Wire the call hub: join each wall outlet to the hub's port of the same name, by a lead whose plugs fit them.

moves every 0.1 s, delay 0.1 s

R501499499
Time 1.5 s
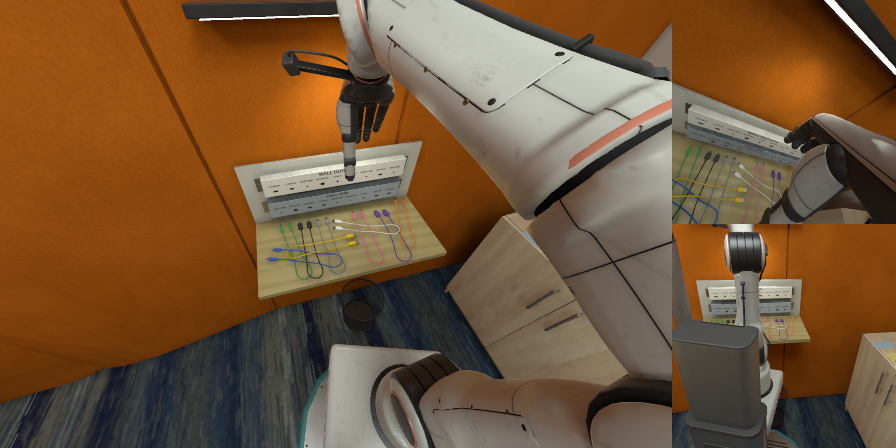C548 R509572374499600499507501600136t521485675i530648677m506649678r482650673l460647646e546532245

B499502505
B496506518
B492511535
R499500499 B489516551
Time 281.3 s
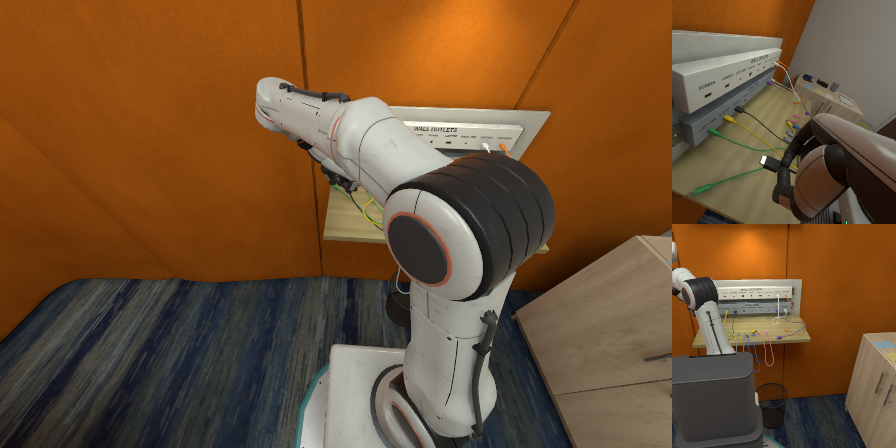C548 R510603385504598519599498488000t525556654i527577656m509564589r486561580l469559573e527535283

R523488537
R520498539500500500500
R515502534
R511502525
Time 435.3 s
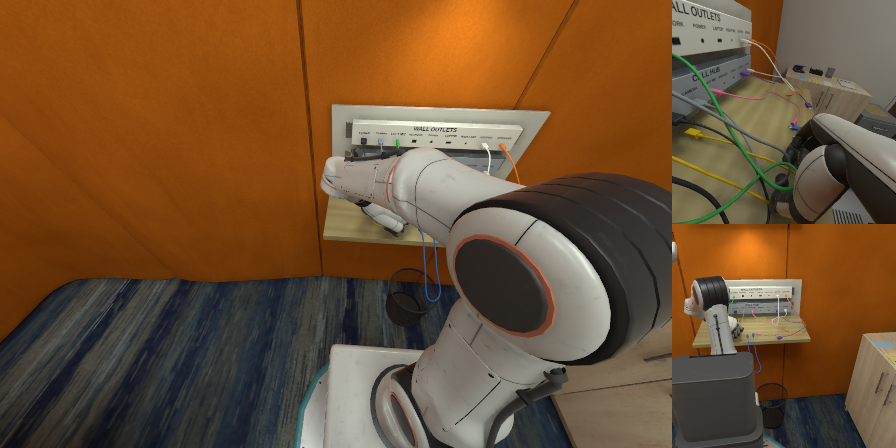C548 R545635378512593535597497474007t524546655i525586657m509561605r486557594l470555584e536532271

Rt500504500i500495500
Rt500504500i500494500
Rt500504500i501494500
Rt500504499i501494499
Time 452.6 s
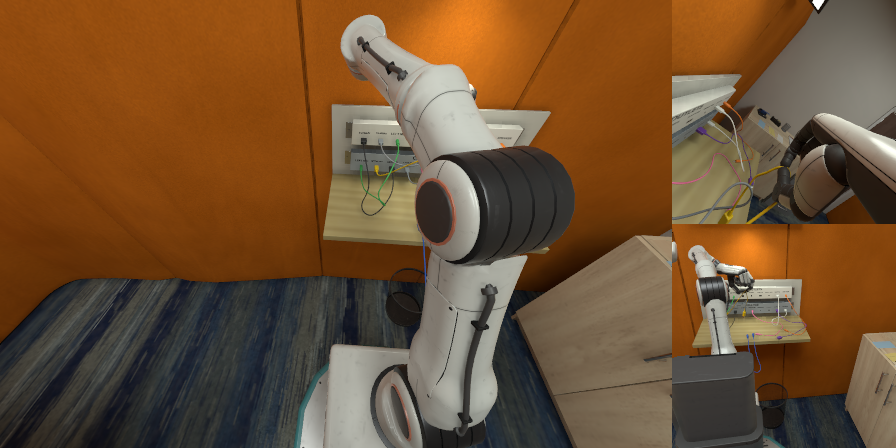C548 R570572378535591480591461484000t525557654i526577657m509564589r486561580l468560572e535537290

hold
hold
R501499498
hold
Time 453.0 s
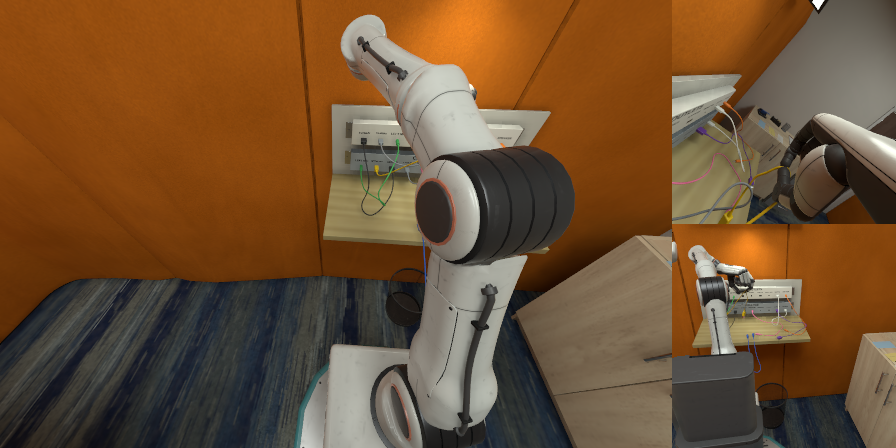C548 R570572378535591480591461484000t525557654i526577657m509564589r486561580l468560572e535537290

hold
hold
R490498499501497501500
R479496499502495501500
R473494499502494501500
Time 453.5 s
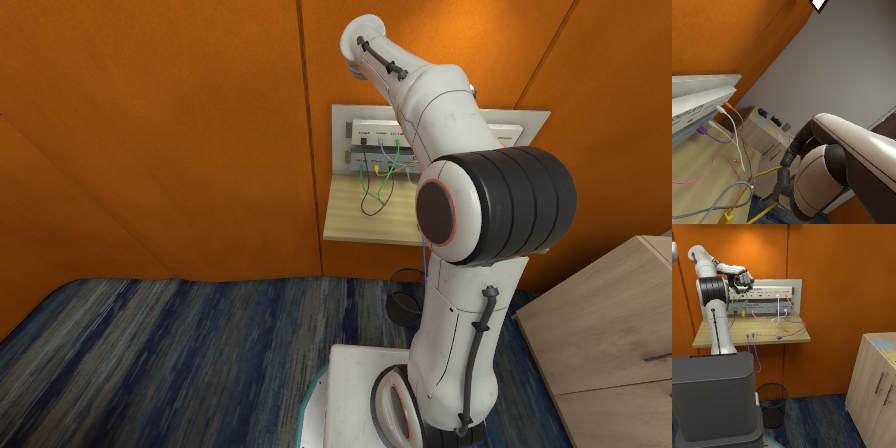C548 R569572378535592481591462485000t525557654i526577657m509564589r486561580l468560572e535537289

R472494499502493502500
R472494500502493502500t500507497i501493496
R473495500502493502500t500506498i501494497
R476495499502494502500t500505498
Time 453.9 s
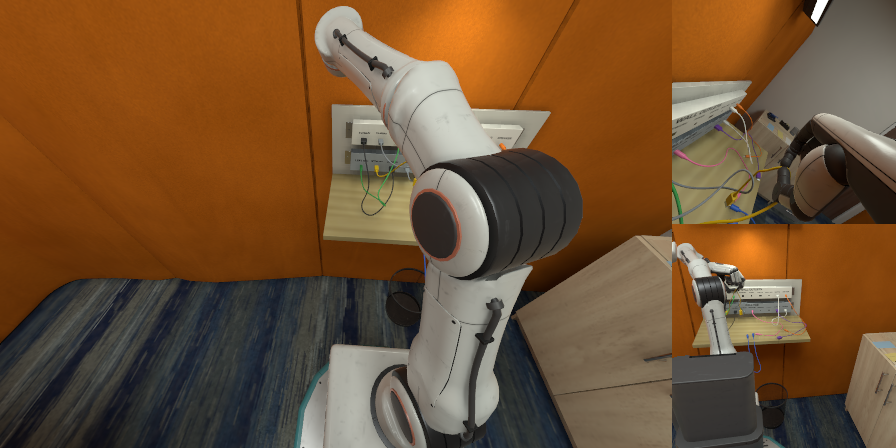C548 R556570379535593487593464493000t525557654i526577657m509564589r486561580l468560572e532536286

R480495499502495502500t500504498i501495498
R489497499501497502500t500503498i501496498
R497499499m500500501
hold
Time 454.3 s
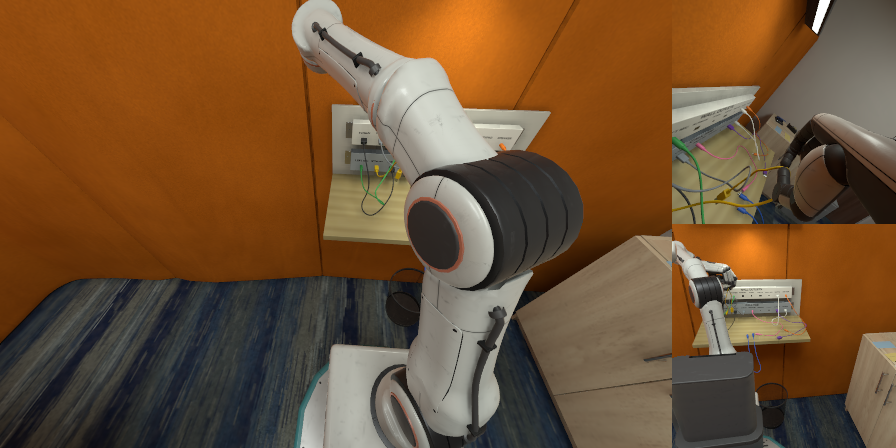C548 R548568380535593491594465499000t525556654i526577657m509564589r486561580l468560572e531535284

Rl501499501
hold
R502501490
R502502478
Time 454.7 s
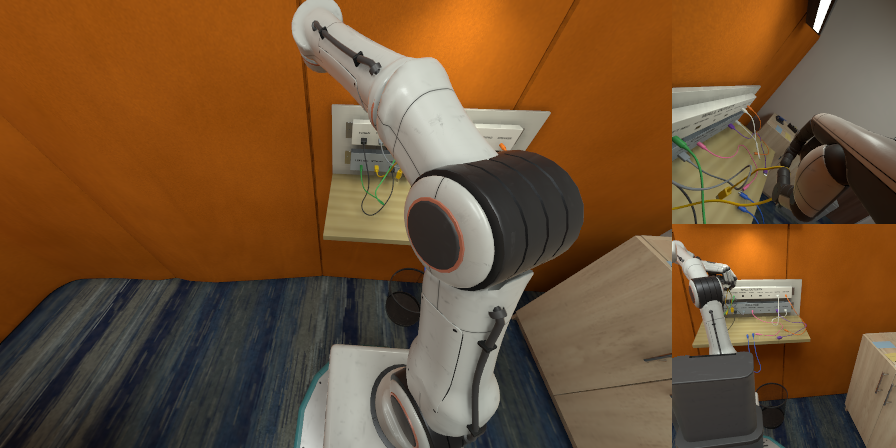C548 R547568379534594491594466500000t525556654i526577657m509564590r486561580l469559573e531535284

R502502471
R502502472t500505498i501495497
R502502482t500506498i501494497
R501500492t500507497i501493496l500501500
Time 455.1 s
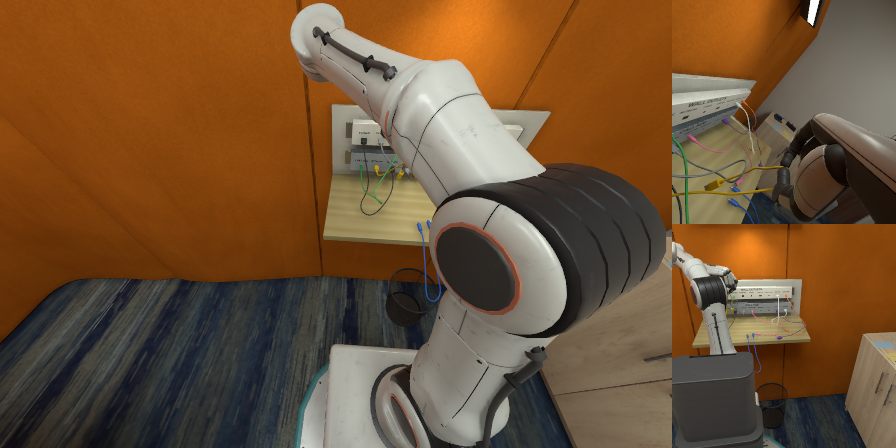C548 R548570369534594492594466499000t525556654i527577657m509564590r486561580l469559573e535532274

Rm500500499
Rt500504498i501496498l500500499
Rl501500500
Rm500500501
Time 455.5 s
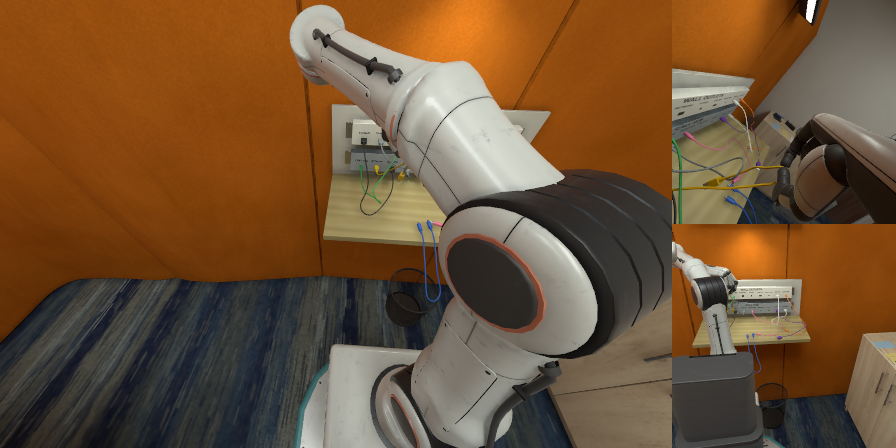C548 R548570367534594492594466500000t525557654i526577657m509564589r486561580l468560573e535532272

R501500499l501500501
R501509502504501503500
R502520505510502507500
R502526506513503510500i501495497
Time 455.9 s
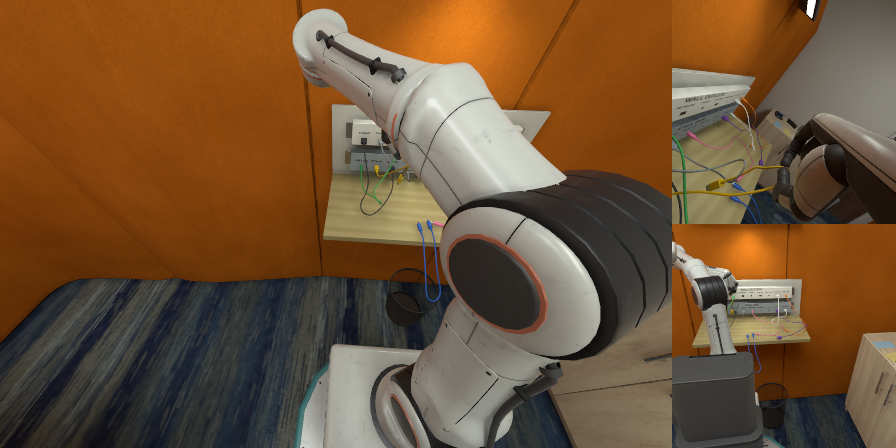C548 R548573369531595495595469497000t525556654i527577657m509564590r486561580l469559573e535532272

R501529507515504511500t500505498i501494497
R501530507514504510500t500506497
R502531506513504509500t500507497i501493496m500500499
R502531504512504507500t500508496i501492495l500500499
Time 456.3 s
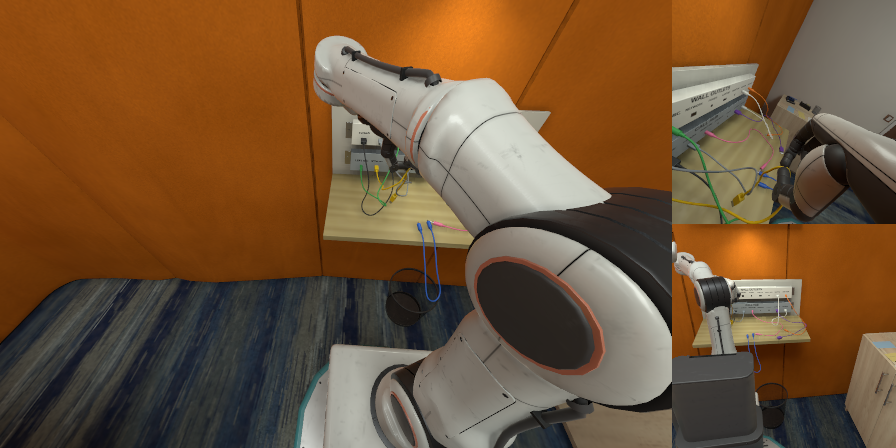C548 R548586373517598513598484486000t525557654i527577657m509564590r486561580l469559573e538531267

R502531503510503505500
R501531500509503505500t500508496
R501531497508503505500
R501528490506502503500
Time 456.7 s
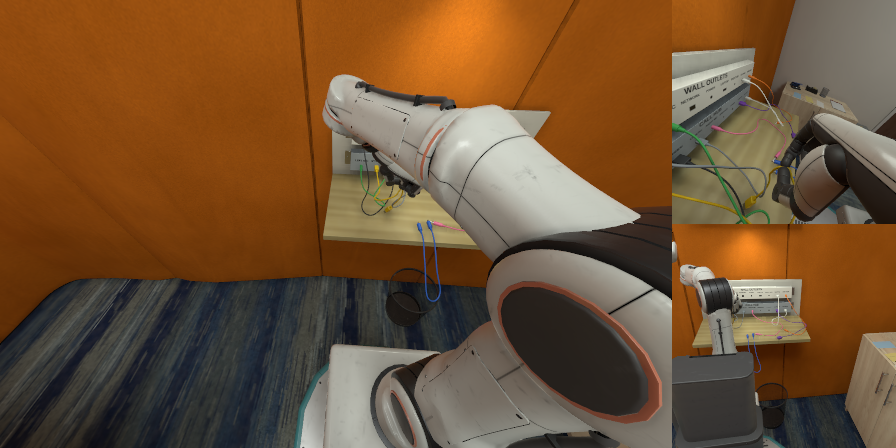C548 R548599375512596525598493480000t525557654i526577656m509564589r486561580l468559572e540531262

R500523484
R499520480
R499518480
R500519479t500506498i501494498r499501499
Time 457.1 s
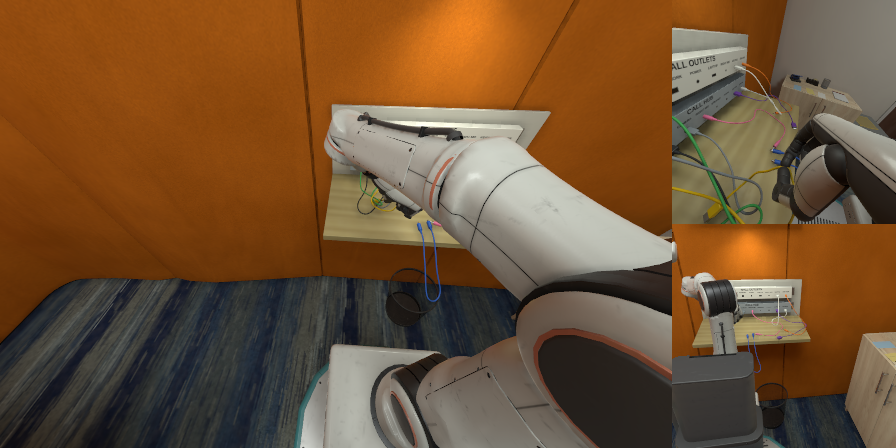C548 R547611368510595530597497478000t525557654i526577656m509564589r486561580l468559572e542531257

R500521480t500505498i501495498
R500522482t500503499i501496499
R500522483i501496498m500500501l501500501
R500521485r500500501
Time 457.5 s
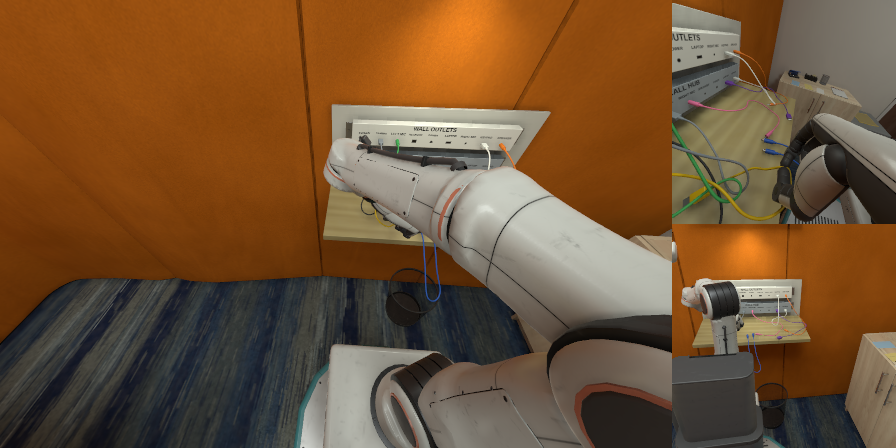C548 R547620360510595530597497478000t525557654i527577657m509564589r485562579l468559572e544531252

R500520489
R500518493
R500517494
R500516495
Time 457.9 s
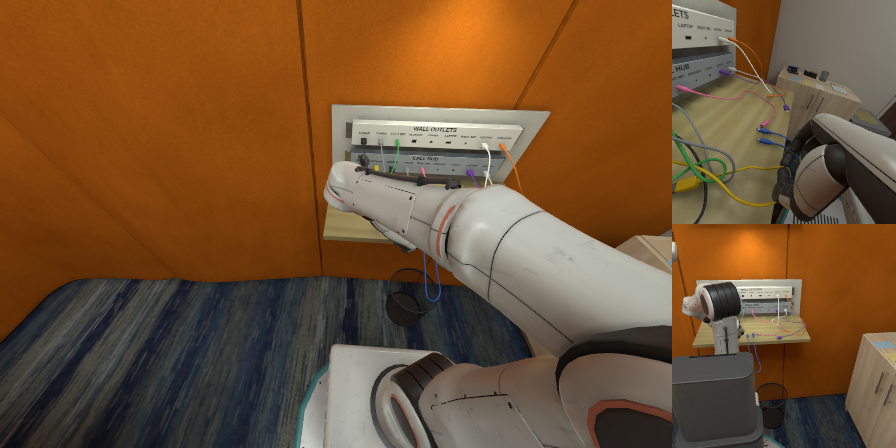C548 R547629356510595530597497478000t525557654i527577657m509564590r485561580l469559573e545531251

R501515496r500499500
R501510498
hold
R500500499
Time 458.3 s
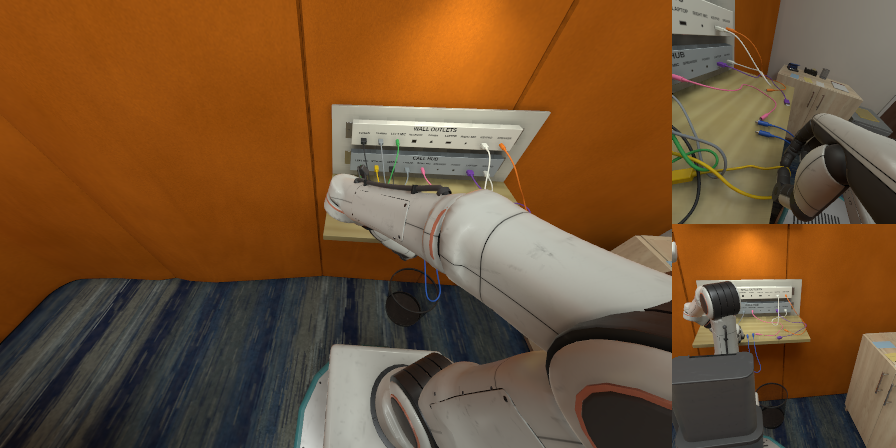C548 R547634354510595530597497477000t525557654i527577657m509564590r486561580l469559573e544531252

Rm500500501
hold
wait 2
R501499501
hold
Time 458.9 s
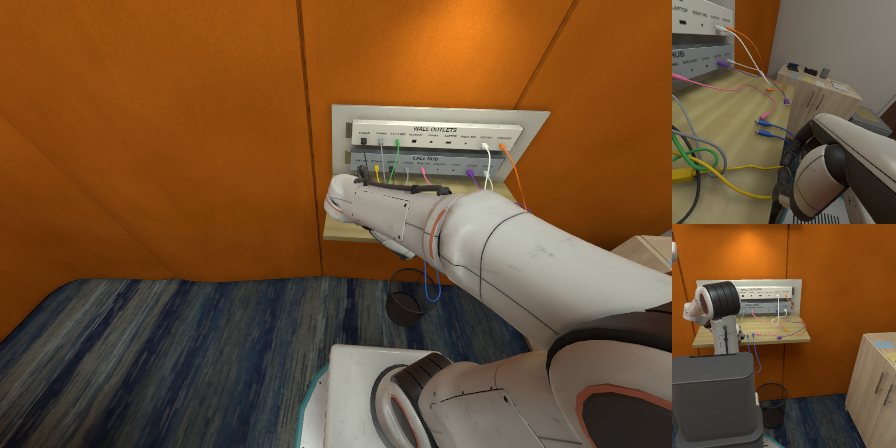C548 R547634354510595529597497477000t525557654i527577657m509564590r486561580l469559573e544531252

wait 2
Ri500497498r500500501l501499501
Rt499498499i499502499m500500503r500498503l502498503
Rt499492500i499508500m500499510r500498505l501497509
Rt500489501i499510500m500498512r500497510l500498506
Rt500491501i499508500m500499505l500499504
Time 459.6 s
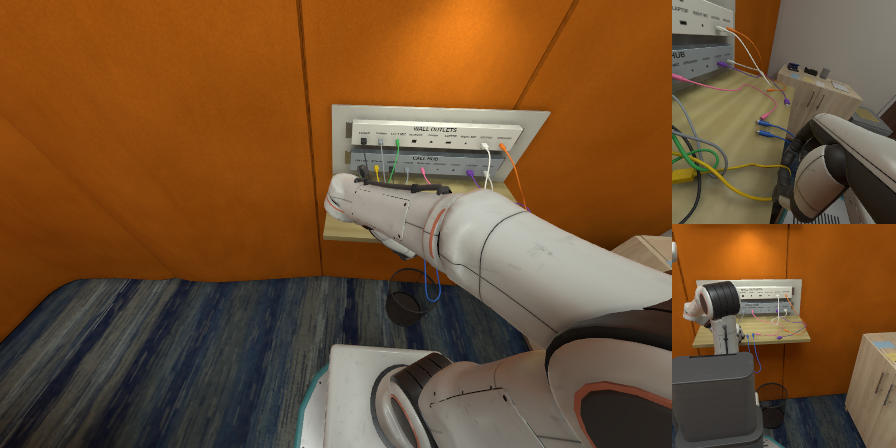C548 R547634355510595529597497477000t525554654i526580656m509563595r486559584l470557577e544531252

Rm500500503r500499506l501500502
Rm500500503r500500503l501500502
Rl501500503
Rm499500503
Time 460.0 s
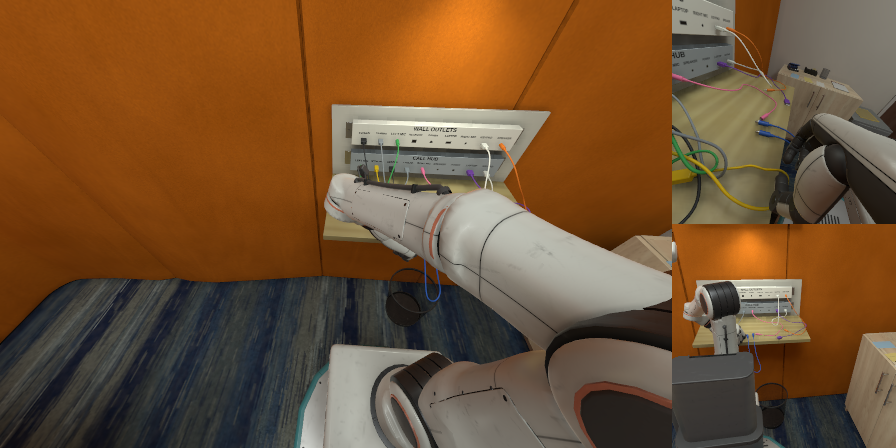C548 R547634355510595529597497477009t525545655i525589656m509562603r486557593l470556582e544531252

hold
R500498500m500500501
R501494501
R502492503
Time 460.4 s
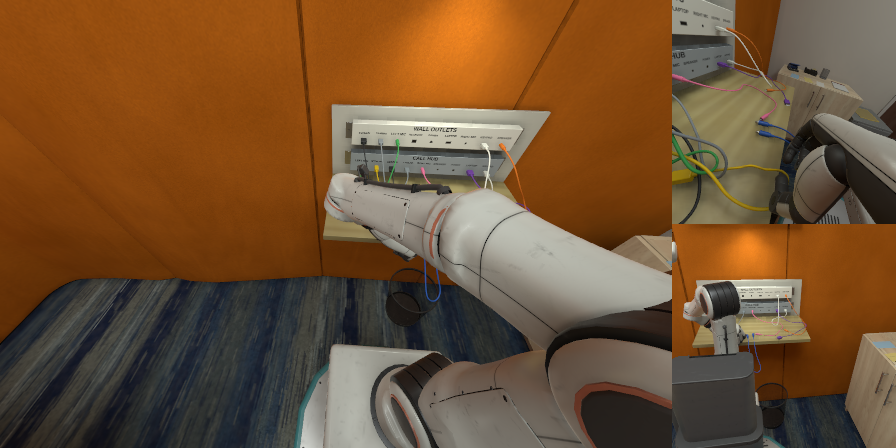C548 R547634355510595529597497478009t525545655i525589657m509562605r486557594l470556584e544531252

R502493506502497500500
R500495510504495500500
R499496513505494499500
R499498514505493499500
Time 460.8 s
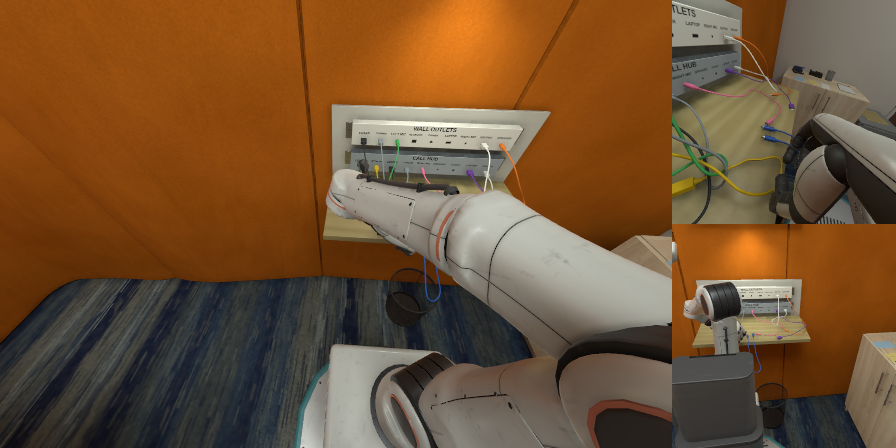C548 R547631358509594533598497482009t524545655i525589657m509562605r486557594l470556584e545531251

R500499514505493499500
R500498511504495500500
R500498506502497500500
R500499501501499500500
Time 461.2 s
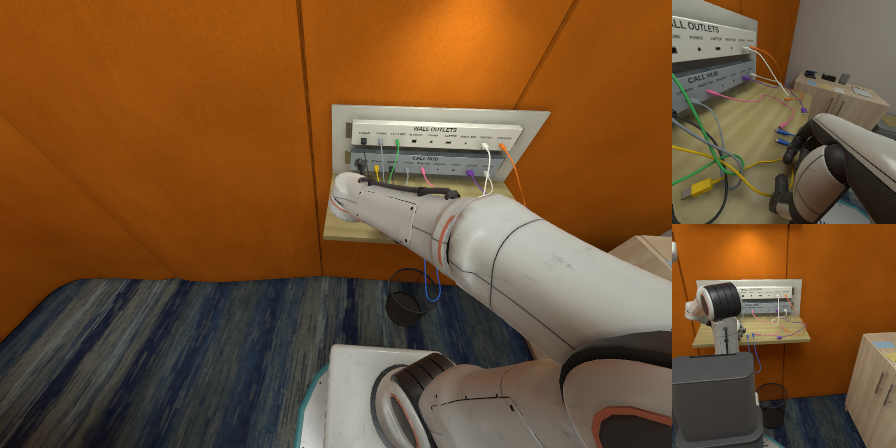C548 R546630364506592539600497491009t524545655i525589657m509562605r486557594l470556584e545531250

hold
hold
R503499503498493499500t500502500i500498500
R506499507496486499500t500503499i500498499m500500499
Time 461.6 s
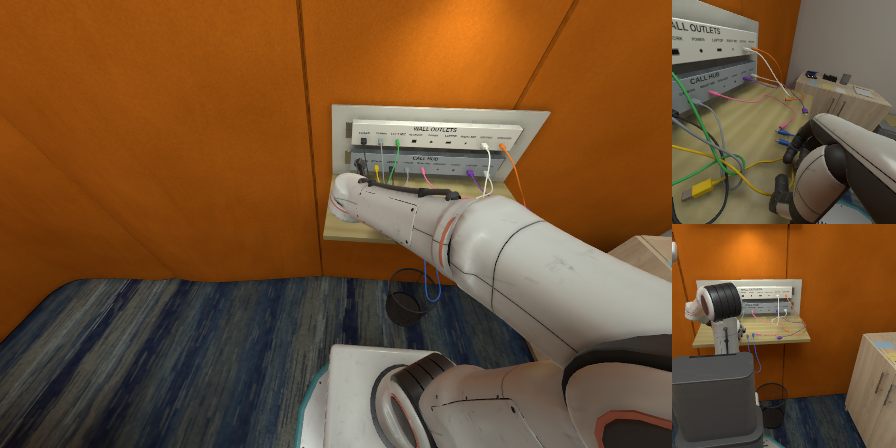C548 R546630364506592540600497493009t524545655i525589657m509562605r486557594l470556584e545531249

R507500507496484499500t500501500i500498500m499500500
R506500507496483498500t500502499i500497499m500500499r500500499
R506499507496483498500t500499500i500499500m500500501r500501500
R507499507495483498500t500499500r500500501
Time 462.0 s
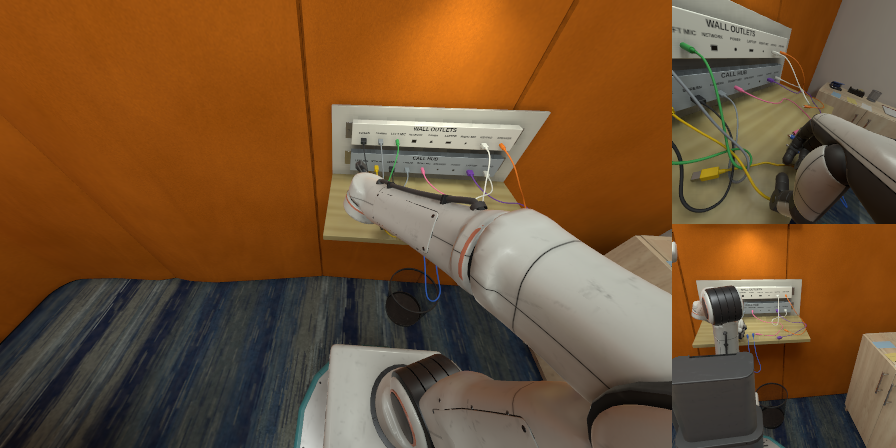C548 R549630368498594534598495518005t525547654i525586656m509561604r486557593l470556584e546532245

R507500507495483498500
R506500507496483499500
R506500507496484499500
R506500507496484498500
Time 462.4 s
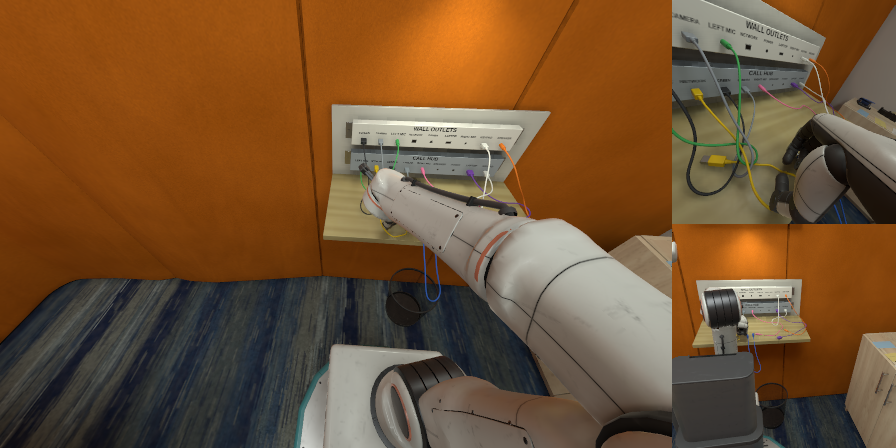C548 R551631371492596525590496543007t525546654i525587656m509561605r486557594l470556584e545533241

R503501509496486498500
R500503510498489499500
R496507511499494500500
R494509510
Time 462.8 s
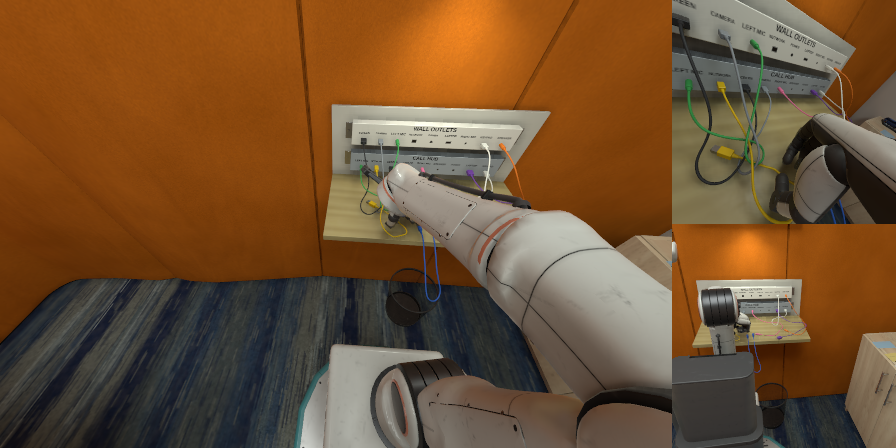C548 R551632375490598519580497560007t525546654i525587656m509561605r486557594l470556584e543532242

R495505506
hold
Rr500500499
R501500500
